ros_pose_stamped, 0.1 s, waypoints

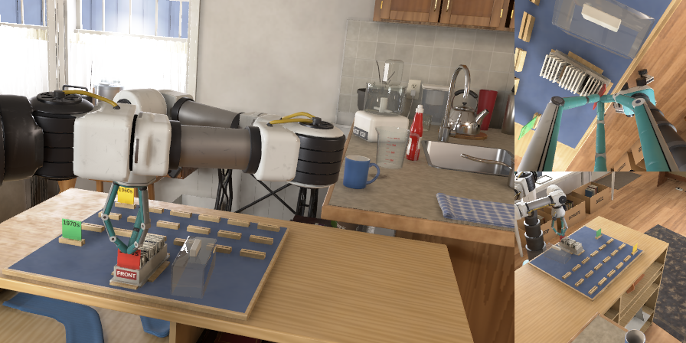R 223 -387 92, 6 2 -100, -69 72 -3, 0, tips 0 -7 199, 4 3 199, -5 4 199. Base. Camera -772 -22 561, 80 -54 -27, -54 -84 8
pose: {position: {x: 0.2233, y: -0.3872, z: 0.0923}, orientation: {x: -0.372, y: 0.927, z: -0.001, w: 0.034}}
gripper: {position: 0.0000}
thumb: {thumb_x: 0.0000, thumb_y: -0.0073, thumb_z: 0.1988}
index: {index_x: 0.0036, index_y: 0.0034, index_z: 0.1986}
middle: {middle_x: -0.0046, middle_y: 0.0037, middle_z: 0.1988}
base: {forward: 0.0000, left: 0.0000, turn_left: 0.000}

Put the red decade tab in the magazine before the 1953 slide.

pose: {position: {x: 0.2244, y: -0.3859, z: 0.0852}, orientation: {x: -0.373, y: 0.927, z: 0.000, w: 0.035}}
gripper: {position: 0.0083}
thumb: {thumb_x: 0.0000, thumb_y: 0.0058, thumb_z: 0.1940}
index: {index_x: -0.0113, index_y: -0.0064, index_z: 0.1906}
middle: {middle_x: 0.0109, middle_y: -0.0062, middle_z: 0.1914}
base: {forward: 0.0001, left: 0.0000, turn_left: 0.000}
